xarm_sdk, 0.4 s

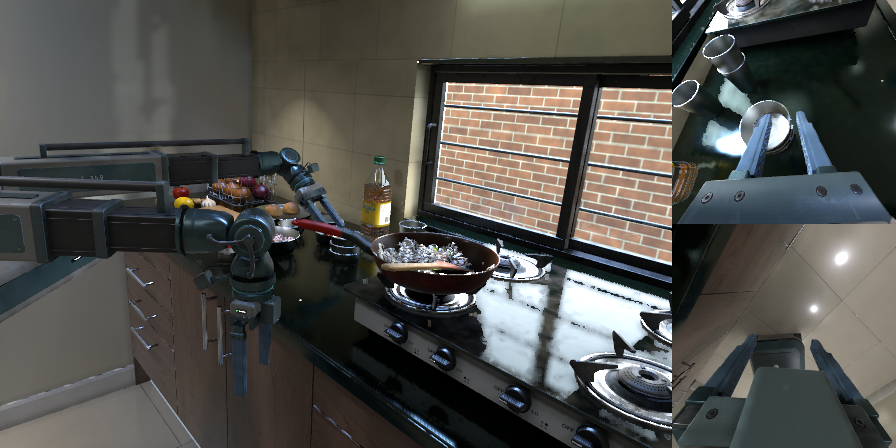R 586 -98 877, 0 0 -100, -17 -99 0, 80. L 658 486 960, 65 -40 -65, -61 -78 -13, 36. Camera 765 -764 1331, -8 96 -28, 99 9 5
right.set_servo_cartesian([586.4, -98.1, 877.4, 179.9, -0.1, -9.9])
right.set_gripper_position(850)
left.set_servo_cartesian([658.5, 485.8, 959.8, -168.7, -48.3, -46.6])
left.set_gripper_position(383)

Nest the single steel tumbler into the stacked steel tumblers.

right.set_servo_cartesian([586.6, -98.2, 877.0, 179.9, -0.1, -9.9])
left.set_servo_cartesian([711.7, 515.9, 962.4, -171.1, -49.8, -31.9])
left.set_gripper_position(808)
